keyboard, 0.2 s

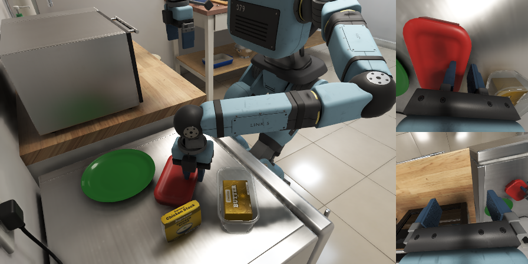R -66 260 843, 0 100 0, 52 0 -85, 94. L -24 496 476, 1 100 7, 97 0 -23, 26. Camera 1376, -2 60 80, 100 3 0

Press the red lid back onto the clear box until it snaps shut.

L> x26
